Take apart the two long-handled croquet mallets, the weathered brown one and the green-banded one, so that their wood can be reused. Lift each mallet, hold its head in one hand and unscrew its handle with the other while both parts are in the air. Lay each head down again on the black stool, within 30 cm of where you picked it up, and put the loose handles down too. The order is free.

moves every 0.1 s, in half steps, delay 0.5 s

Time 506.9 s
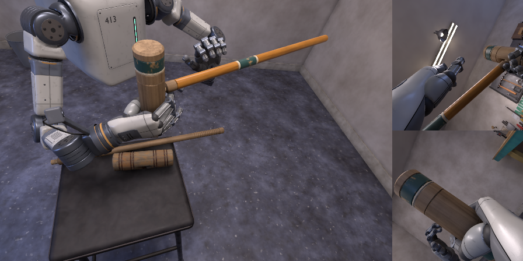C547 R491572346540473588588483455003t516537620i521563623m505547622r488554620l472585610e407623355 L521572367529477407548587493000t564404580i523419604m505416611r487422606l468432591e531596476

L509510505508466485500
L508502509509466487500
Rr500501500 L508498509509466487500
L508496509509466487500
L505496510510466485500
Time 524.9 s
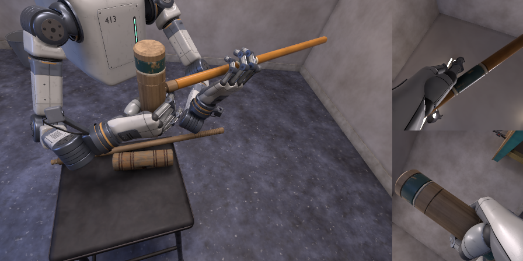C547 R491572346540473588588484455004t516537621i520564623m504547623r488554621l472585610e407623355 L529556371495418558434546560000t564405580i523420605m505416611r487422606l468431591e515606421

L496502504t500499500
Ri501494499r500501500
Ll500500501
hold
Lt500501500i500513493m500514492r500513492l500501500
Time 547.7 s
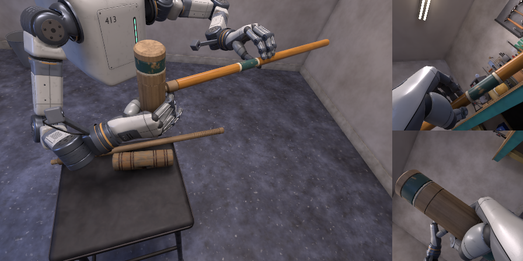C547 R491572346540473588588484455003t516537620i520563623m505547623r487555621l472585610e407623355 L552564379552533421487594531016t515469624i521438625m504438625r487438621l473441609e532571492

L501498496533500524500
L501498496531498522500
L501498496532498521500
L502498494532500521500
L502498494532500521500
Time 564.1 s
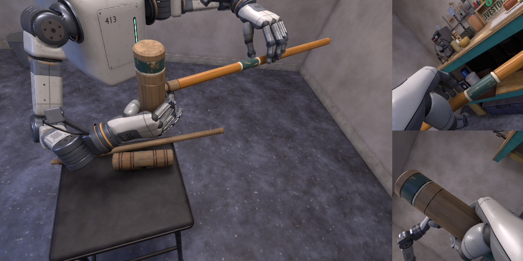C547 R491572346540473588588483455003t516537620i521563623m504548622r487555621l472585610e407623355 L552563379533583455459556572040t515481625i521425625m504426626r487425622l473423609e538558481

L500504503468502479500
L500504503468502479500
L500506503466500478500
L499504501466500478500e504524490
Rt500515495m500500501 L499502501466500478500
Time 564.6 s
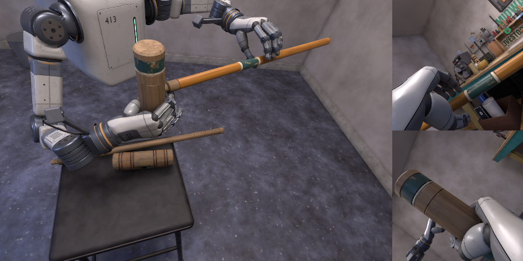C547 R491572346540473588588483455003t516537620i521563623m504548622r487555621l472585610e407623355 L552564379546558433472581551040t515481625i521425625m504426626r487425622l473423609e533565491

L499504501466502478500
L500506500468502479500
L500504500469500478500
L500504500469500478500
L500506500468502479500
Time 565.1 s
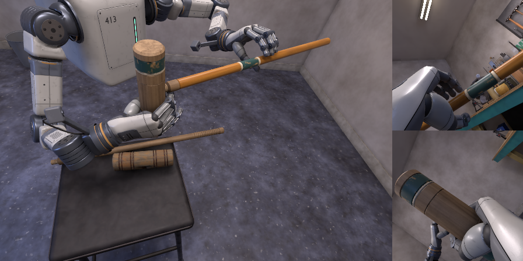C547 R491572346540473588588483455003t516537620i521563623m504548622r487555621l472585610e407623355 L552564379554525419491597524040t515481625i521425625m504426626r487425622l473423609e532571492

L500506500468502479500e509534457
L499506499466500478500
L500506497466500478500
Rm500499499 L503506497468500479500
L503504497469500481500
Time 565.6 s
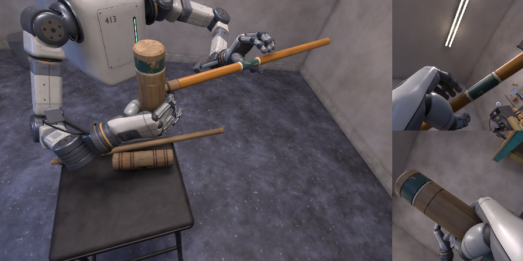C547 R491572346540473588588483455004t516537620i521563623m504548624r487555621l472585610e407623355 L552565379554489416510599494040t515481625i521425625m504426626r487425622l473423609e534581485

L503504497469500481500
L503506497469500481500
L501504499472502480500
L501502499479502487500
L501500499487500491500
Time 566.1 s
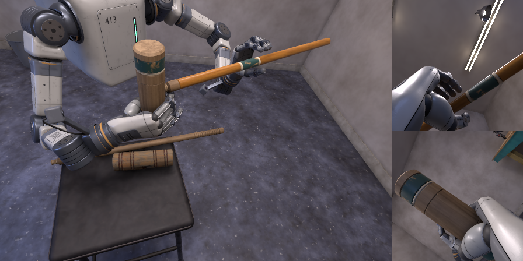C547 R491572346540473588588483455004t516537620i521563623m504548623r487555621l472585610e407623355 L552565379547454425529589464040t515481625i521425625m504426626r487425622l473423609e535591472

hold
hold
L500500500
hold
Lt500494500i500505500m500505500r500506500l500505500
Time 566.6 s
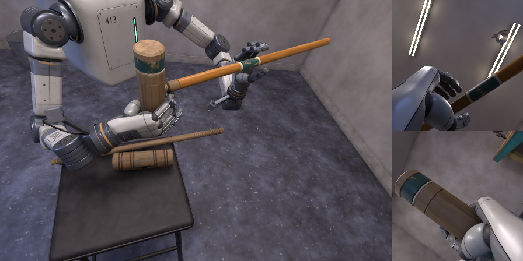C547 R491572346540473588588483455003t516537620i521563623m504547623r487555621l472585610e407623355 L552565379537431438541572444040t515481625i521425625m504426626r487425622l473423609e534597458

L501500499
L503498497499502501500i500505500m500506500r500506500l500505500
L502498494t500495500i500505500m500506500r500506500l500505500
Lt500495500i500505500m500506500r500506500l500505500
Lt500495500i500505500m500506500r500506500l500505500
Lt500495500i500505500m500506500r500506500l500505500
Lt500500499i500505500m500501500r500503500l500505500
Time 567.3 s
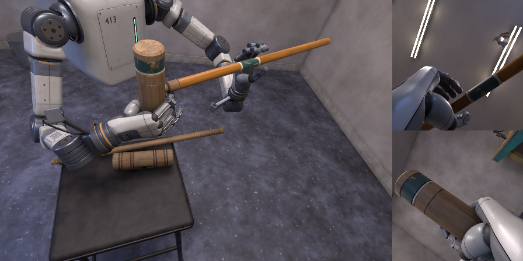C547 R491572346540473588588483455003t516537620i521563623m504547623r487555621l472585610e407623355 L552565379536429439543571443032t515477625i521429625m504429626r487429622l472427609e534597456

Lt500500499i500503500m500500499r500500499l500505500
Lt500493498i500501499m500502498r500502499l500505500
Lt501487498i500502499m500504499
Lt501485497i499504499m500505499r500502500
Li499506499
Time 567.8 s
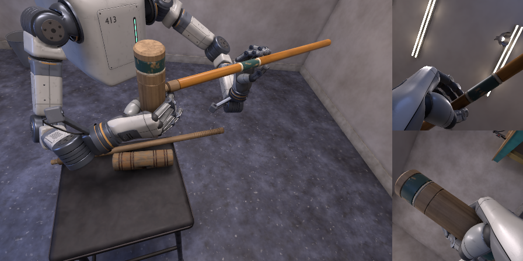C547 R491572346540473587588484455003t516537620i521563623m504547623r487555621l472585610e407623355 L552565378536429439542570443020t515472625i521436625m504437626r487437622l472434609e534597455

Li499506498r501504499
Li500506498
Lt501484495i500507497m501506497
Lt503475491i500512496m501509497r500505498
L500498500t503469487i499515495m501510496r500506498
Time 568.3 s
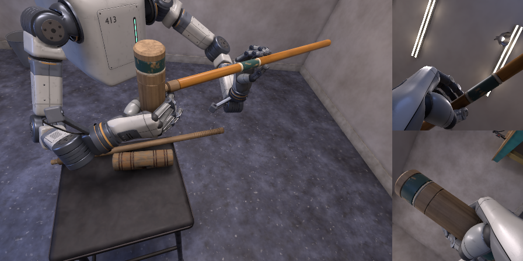C547 R491572346540473587588484455003t516537620i520563623m504547623r487555621l472585610e406623355 L552565378536429439542571443018t515470625i521437626m503437626r487437622l472440609e534597455

L500498500504500501500t503469487
L500498503510500506500t503469487m500511495r501506498l500501500
L500498503518500513500i500516494
L499496504525500517500
L499494504529500518500
L499494504531500519500
L497494503532500521500e502464558
L497492503532500521500
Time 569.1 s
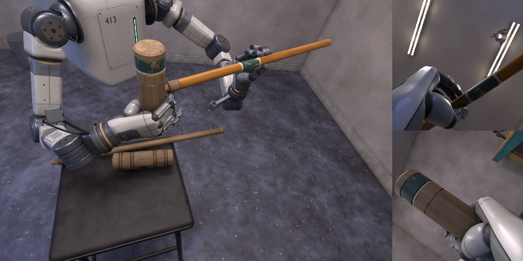C547 R491572346540473587588484455003t516537620i520563623m504547623r487555621l472585610e407623355 L552565378539434436540575447016t515469624i520438625m504438626r487438622l472441609e534597457

L500492503532500521500
L500492503532500521500i499514495m501510496r500504499
L500492503532500521500
L500492503532500521500
L500492500532500521500
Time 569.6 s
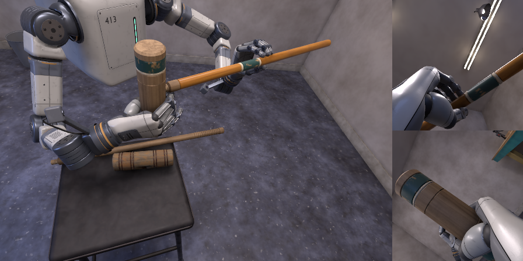C547 R491572346540473588588484455003t516537620i520563623m504547623r487555621l472585610e406623355 L552564379549462421525592471016t515470625i522438625m503439625r488439622l472441609e535590472

L500492500531500519500
L500492500531500522500
L501492501531498522500
L501494499532498521500
L501494499532500521500
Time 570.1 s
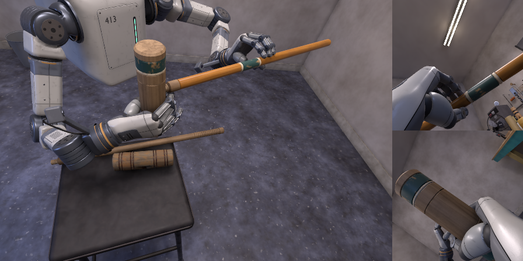C547 R491572346540473588588484455003t516537620i520563623m504547623r487555621l472585610e406623355 L553564379554498416506600502016t516470625i522438625m504439625r487439622l472441609e534580485

L501494499532500521500
L501494499531498522500
L503494497533498524500
L503496497534500522500
L503496497534500522500r501505498
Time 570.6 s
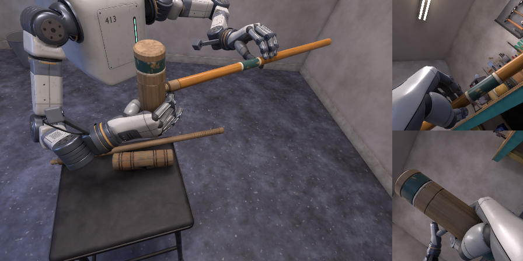C547 R491572346540473588588484455003t516537620i520563623m504547623r487555621l472585610e407623355 L553563378552533421487594531016t516470625i522438625m504439625r487439622l472441609e532571491

L503496497534500522500
L501496496534498522500e516468466
L501498496534498522500
L502498494532500521500
L502496494532500521500
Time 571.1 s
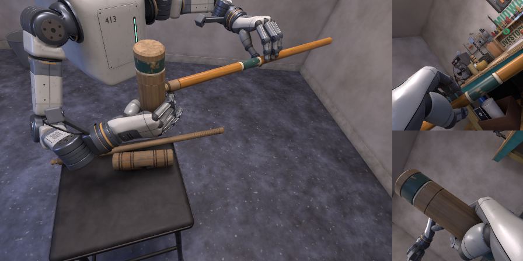C547 R491572346540473588588484455003t516537620i521563623m504547623r487555621l472585610e407623355 L553563378543564436470577557016t516470625i522438625m504439625r487439622l472441609e533564490

L502496494532498521500
L502498494532498521500
L504498496532498521500
L504498496532498521500
L502498494532498521500
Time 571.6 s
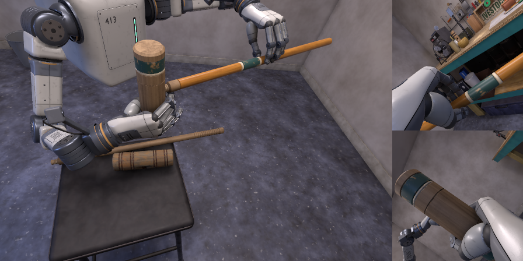C547 R491572346540473587588484455003t516537620i521563623m504547623r487555621l472585610e407623355 L554563378528587460457549576016t516470625i522438625m504439625r488439621l472441609e538557481

L502500494531498519500
L502498494531498519500
L505500494532498521500
L505500494531498519500
L505502494528498517500
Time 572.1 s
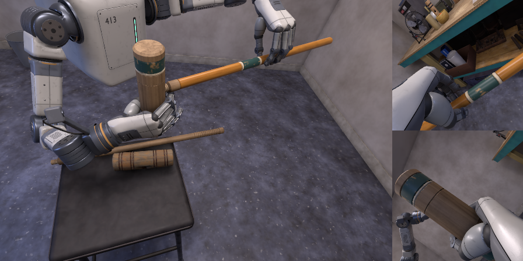C547 R491572346540473587588484455003t516537620i521563623m504547623r487555621l472585610e407623355 L554563378510599489450514585016t516470625i522438625m504439625r488439621l472441609e541549466

L504500496522498511500
L501500499515500508500
hold
L500500500501498501500
hold
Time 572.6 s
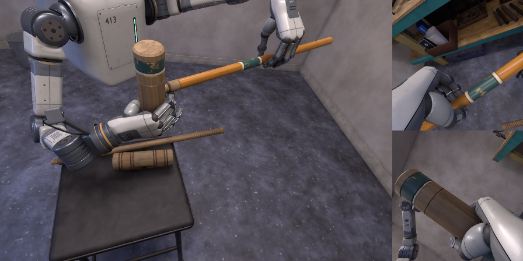C547 R491572346540473587588484455003t516537620i521563623m504547623r487555621l472585610e407623355 L554563377491598519450479584016t516470625i522438625m504439625r488439621l472441609e540542449

hold
L500500500494500498500t501483495i499507498m500505498r500502499
L499500501488500495500t501500500i500501500m500501500r500501500e506502529
L496502504481500488500t500502500i500498500m500498500r500498500l500498500
L493502505474502485500t500503500i500496500m500496500r500496500l500495500
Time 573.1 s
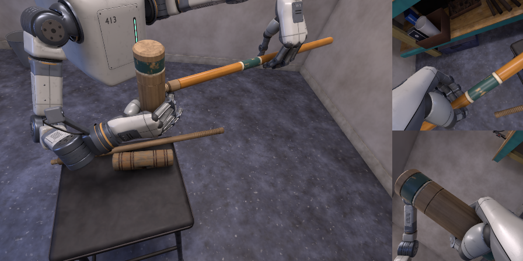C547 R491572346540473587588484455003t516537620i521563623m504547623r487555621l472585610e407623355 L554563377486595527451469582016t516470625i522438625m504439625r488439621l472441609e538540442

L492502506469502483500t500509499i500489500m500489500r500489500l500486500
L493500507468502482500t500511499i500487500m500489500r500490500l500488501
L496500507466500481500t499507499i500492500r500491500l500489500
L498500506466500481500t499502500l501493500
L498502506468500479500i499501500
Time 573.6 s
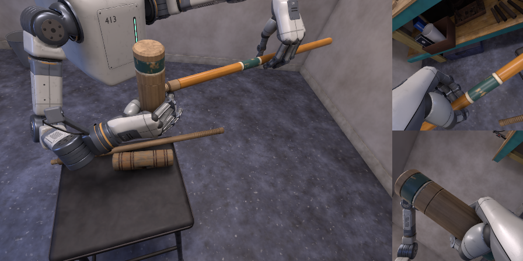C547 R491572346540473587588483455003t516537620i521563623m504547623r487555621l472585610e407623355 L554563377492598517450482585021t516473625i522437625m504437625r488438621l472441609e539541448

L496502507468500479500
L496502507468500482500t500499500
L498502506468502482500
L498504506466502481500
L498504506466500481500
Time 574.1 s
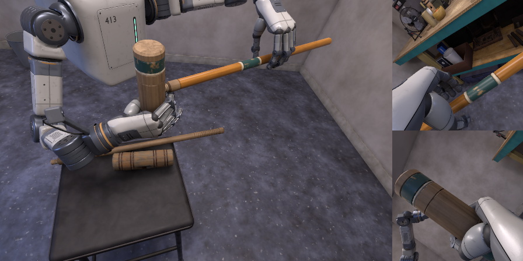C547 R491572346540473588588483455003t516537620i521563623m504547623r487555621l472585610e407623355 L553563377511598486451517585041t515482624i522425625m504426625r487425621l472424609e541548465

L496504504468500479500
L497504503468500479500
L499506504466500481500
L500506506466500481500
L499504504468500479500
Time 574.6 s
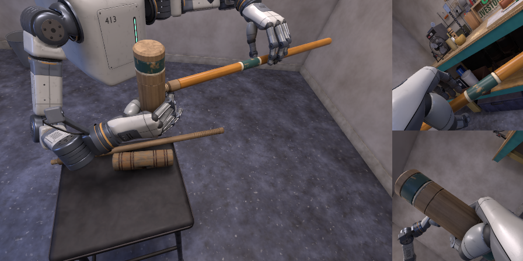C547 R491572346540473588588483455003t516537620i521563623m504547623r487555621l472585610e407623355 L553563378528586457458551575040t515481624i521426625m504426625r487425621l473423609e538557480

L499504504468500479500
L499504504468500479500
L500504503466500478500
L500504503465500479500e500524497
L499506501465502479500
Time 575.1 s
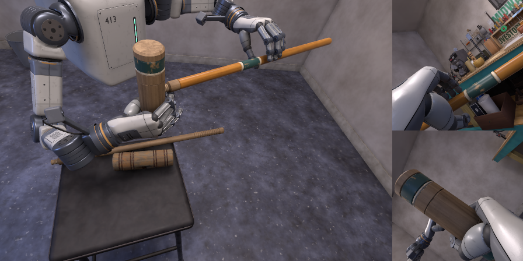C547 R491572346540473588588483455003t516537620i521563623m504547623r487555621l472585610e407623355 L553564378542562434470578555040t515481624i521426625m504426625r487425621l473423609e533564490

L497504500466502478500
L500504500468500479500
L500504500466500478500e510534471
L499506501466500478500
L497506500468500479500
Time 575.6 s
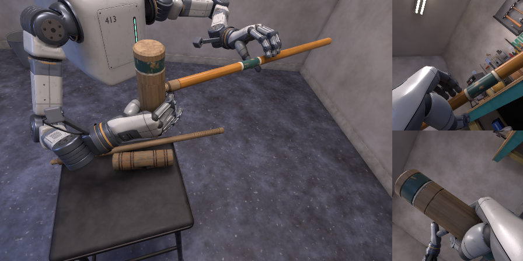C547 R491572346540473588588483455003t516537620i521563623m504547623r487555621l472585610e407623355 L553564379551530419487595528040t515481624i521426625m504426625r487425621l473423609e532570492

L499506499468500479500
L501506499468502479500
L501506499468502479500
L501506499466500481500
L500504497471500482500
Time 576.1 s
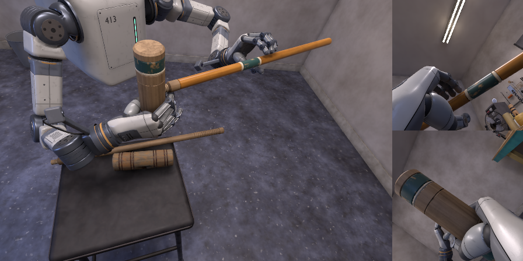C547 R491572346540473588588484455003t516537620i521563623m504547623r487555621l472585610e407623355 L553565379553494415507600497040t515481624i521426625m504426625r487425621l473423609e533580486

L500502497478500486500
L501500499487500491500
L500500500493500496500
L500500500
hold
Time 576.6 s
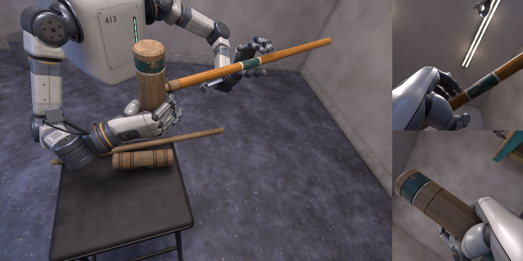C547 R491572346540473588588483455003t516537620i521563623m504547623r487555621l472585610e407623355 L553565379547459422525591467040t515481624i521426625m504426625r487425621l473423609e535590474

hold
L499496501501498499500t500495500i500504500m500505500r500505500l500504500
L499494501
L500494503t500495500i500504500m500505500
L500496503501500499500t500496500i500504500m500505500r500505500l500504500
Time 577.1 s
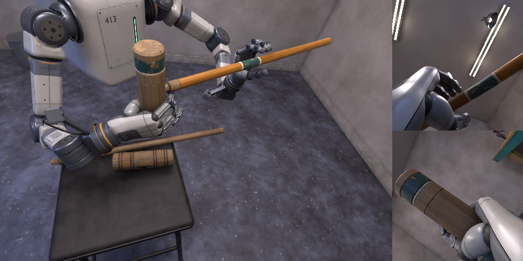C547 R491572346540473588588483455003t516537620i521563623m504547623r487555621l472585610e407623355 L553565378544450426530586459040t515481624i521426625m504426625r487425621l473423609e534594467

Lt500496500i500504500m500505500l500504500
Lt500496500i500504500m500505500r500505500l500504500
Lt500496500i500504500m500505500r500505500l500505500
Lt500496500i500504500m500505500l500505500
Lt500501500i500504500m500501500r500505500l500505500
Lt500501500i500505500r500505500l500506500
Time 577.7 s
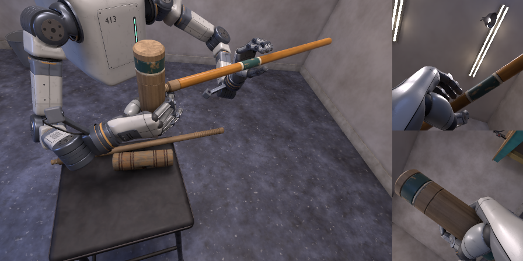C547 R491572346540473588588483455003t516537620i521563623m504547623r487555621l472585610e407623355 L553564379545450426531586460029t515475624i521431625m504432625r487431621l473427609e535593468

Lt500497499i501500500m500502499r500505500l500506500
Lt500491498i500501499m500503499r500501500
Lt501486497i500502499m500504499r500501500
Lt501485496i499505498r500502499
Lt501484495i500507498m500504498
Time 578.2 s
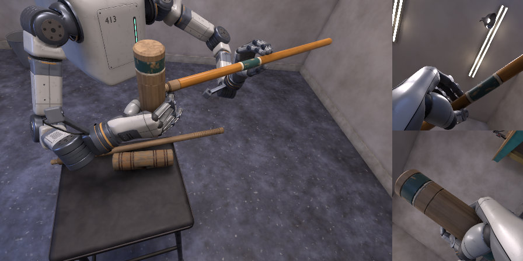C547 R491572346540473588588484455003t516537620i521563623m504547623r487555621l472585610e407623355 L553564379544450426531586460020t515472625i521437625m504437626r487438622l473435610e535593469

Lt502475491i500512496m501507497r501505498
Lt503469488i499515495m501509496
L500498500504500504500
L500498500510500506500
L499496501519500512500i500514495e503476532
L500494503525500517500
L499490504531500519500
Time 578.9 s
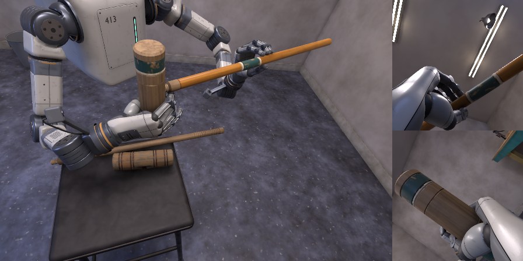C547 R491572346540473587588484455003t516537620i521563623m504547623r487555621l472585610e406623355 L553564379544450426532586460017t515471624i521438625m504438625r487439622l472441609e535593469

L499492501532500521500
L499492501532500521500
L499492501532500521500
L500490503532500521500
L501490501532500521500
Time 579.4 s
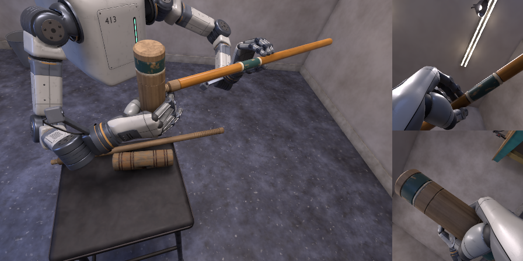C547 R491572346540473587588484455003t516537620i521563623m504547623r487555621l472585610e407623355 L553564379549467419523594475017t515470624i521439625m504438625r488439622l472441609e535589475

L501490501531500519500
L503492500532498521500
L503492500532498521500
L503492500532500521500
L503492500531500522500
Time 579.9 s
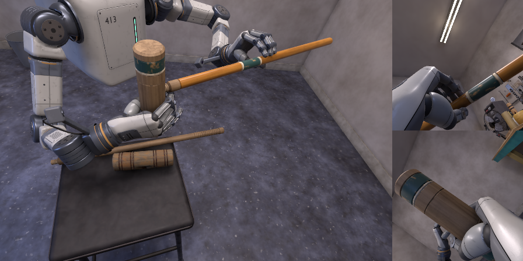C547 R491572346540473588588484455003t516537620i521563623m504547623r487555621l472585610e407623355 L553563379553503415504600506017t515470624i521439625m504439625r488439622l472441609e533578487

L504492498533498524500
L504494498532498521500e508470494
L506494500532498521500
L507494498532498521500
L507496498532498521500
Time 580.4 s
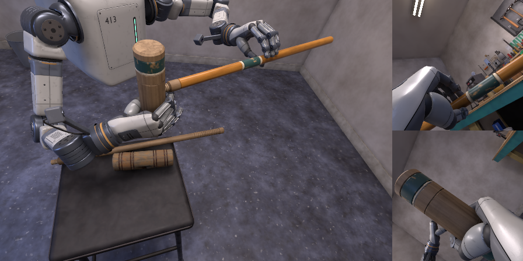C547 R491572346540473587588483455003t516537620i521563623m504547623r487555621l472585610e407623355 L553562379550538422486592536017t516470624i521439625m504439625r488439622l472441609e531570493

L507494498534498522500
L507494498534498522500
L508496497534498522500
L508496497534498522500
L508496497534498522500e514466451
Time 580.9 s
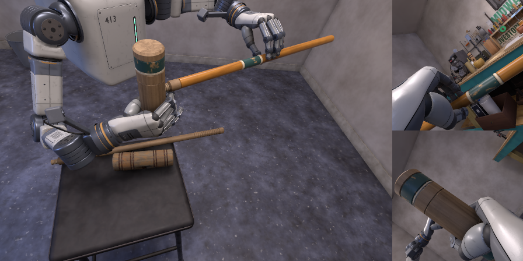C547 R491572346540473588588483455003t516537620i521563623m504547623r487555621l472585610e407623355 L554561379541567438469574560017t516471624i521439625m504439625r488439622l472441609e533562490

L510496498532498521500e510464453
L510496498532496521500
L510498498535496521500
L511500497535496521500
L511502497535496521500
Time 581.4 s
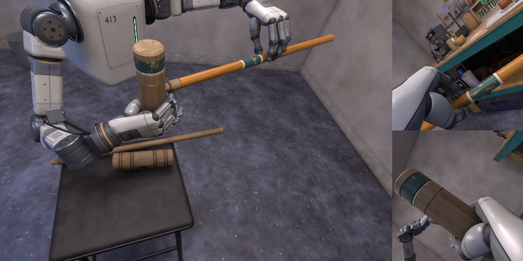C547 R491572346540473588588483455003t516537620i521563623m504548623r487555621l472585610e407623355 L554561378525590463457544579017t516471624i521439625m504439625r488439622l472441609e538555479

L510502498534496522500
L510502498532496521500
L508502497534498519500e489468434
L507502495535498521500e483466432
L505500494532498521500
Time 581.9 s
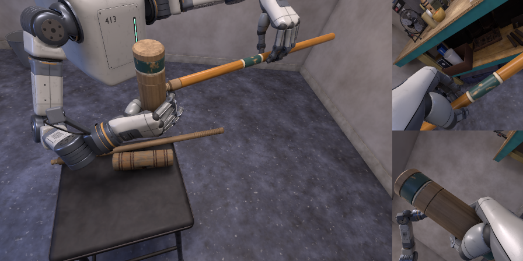C547 R491572346540473588588483455003t516538620i521564623m504548623r487555621l472585610e407623355 L555561378507599493452510587017t517470624i521438625m504439625r488440622l472441609e540546465

L505502494529498518500
Rt502514494i499495499l501501500 L503502497523498513500
L501502499515498508500
L500500500507500504500
Lt501470488m500508497r500505498
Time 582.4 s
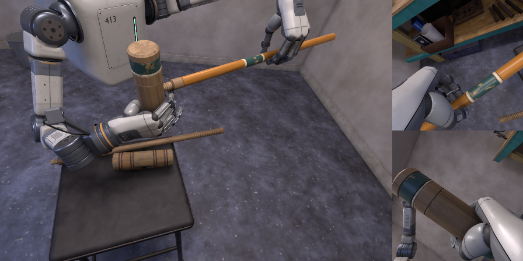C547 R491572346540472587587483455004t515538620i521564624m504548623r487555621l472585610e407623355 L556561378487596524452473583016t516470624i521438625m504439625r488440622l472441609e538538448

hold
Rt502513496l500501500
hold
L506498502
Rm500500501 L512498508
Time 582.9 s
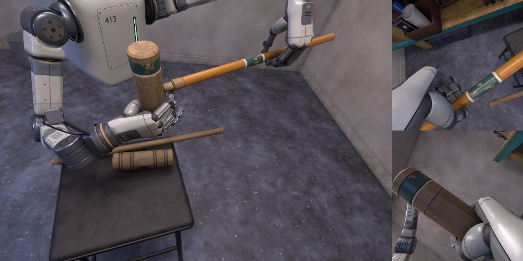C547 R491572346540472587587483455003t515539619i520564624m504548623r487555621l472586610e407623355 L556561378478590538455456578016t516470624i521438625m504439625r488440622l472441609e534536435

L519498514499500499500
L527498518497498497500
Ri500496500m501498499 L528500520491500495500
L527504521488502492500t500470488r501505498
R496502499497500503500 L524506521485502490500
R493510493493502507500i500494498m500499499l500501500 L521508521482500490500
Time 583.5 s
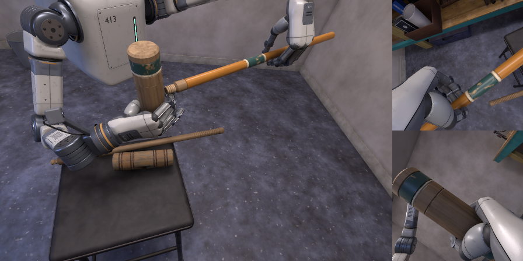C547 R491572346540472587587483455004t515538620i520564624m504548623r487555621l472587610e407623355 L557561379479590538455456578016t516470624i521438625m504439625r487440621l472441609e534536435

R484522485488506513500 L520508523481500488500
R476530479483508519500 L521510521481502488500
R472538475480510525500 L521508521481502488500
R471544472478510528500t502513496i500497500l501500500 L521508521481502488500
R470544471478510528500 L517506517485502490500
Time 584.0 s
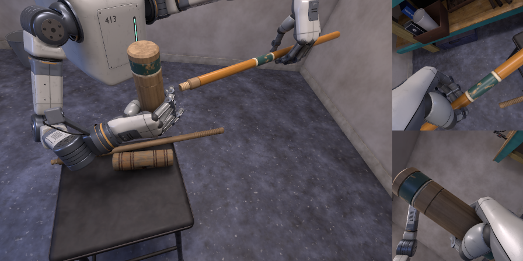C547 R491573346540473587588483455004t515538620i521565624m505549624r487555621l472587610e407623355 L564562384484594531453466581016t516470624i521438625m504439625r488440621l472441609e537538443

R468544469479510527500 L512506513488500492500t499471488
R470544471478510528500i500495499l501501500 L507504507
R469546472476512527500
R470544471476512527500 L500498500
R471544472478510528500
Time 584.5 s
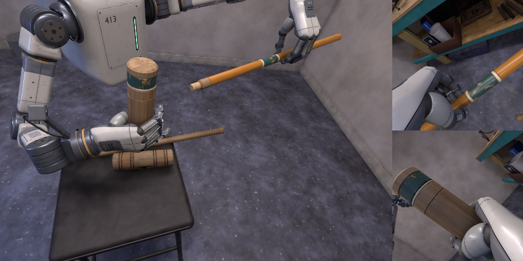C547 R485583340550495587586493450003t516538620i521564623m504548623r487555621l471589609e396618352 L571565389495599513451486586016t516470624i521438625m504439625r488440621l472441609e541545459

R471544472478510528500 L500498500499500499500
R470544473479510527500 L500498500
R470544473479512527500
R473544473478512528500
R474542475476510527500
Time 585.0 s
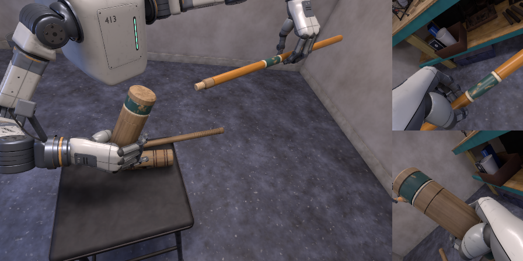C547 R477596331556526579581503441004t516538620i521565624m504548623r487555621l472590609e384611349 L573566391499600508451492587016t516470624i521438625m504439625r488440621l472441609e541547463

R473538479476510527500
R471534485478512528500
R471528493479512527500
R473526497479510527500
R472524499478510528500
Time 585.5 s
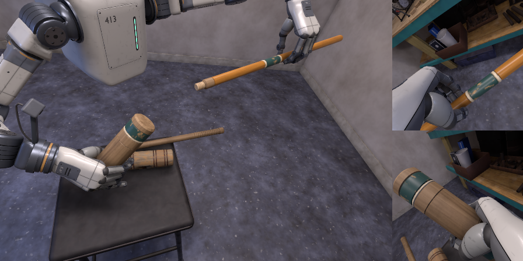C547 R469610323553555565573510432004t516538620i521565624m504548623r487555621l472590609e376605349 L573566391499600507451493587016t516470624i521438625m504439625r488440621l472441609e541547464

R470522500478510528500
R472522502479512527500t501512496l502501500
R473522500479512527500
R473524500479510527500 Lt498471488
R475524502479510527500t501514495i500493499m500496498l500498501
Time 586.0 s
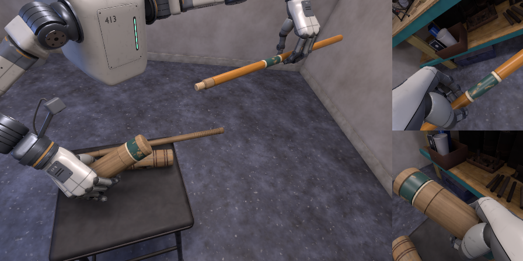C547 R461620319542578546562513423004t516538620i521565624m504548623r487555621l472590609e370600350 L573566391499600507451493587016t516470624i521438625m504439625r488440621l472441609e541547464

R473524503478512528500
R473524500478510528500
R473526500480510525500t501513496i499494499m500500501l502502499
R478532504481508521500
R481538510485506516500
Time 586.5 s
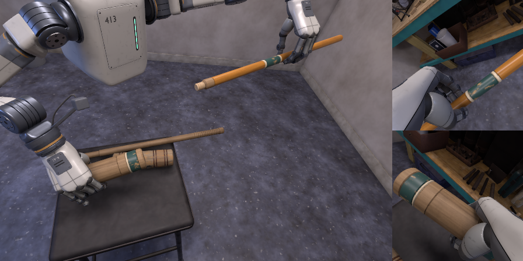C547 R453628319523594525551510414004t516538620i521565624m504548623r487555621l473590609e367596351 L573566391499600507451493587016t516470624i521438625m504439625r488440621l472441609e541547464

R485548514492504509500t501514495m500497498l500498501e499506507
R488554516497502503500 Le497494503
R490556518
R491550516500500500500t501513496m501500500l501502499
R492544512
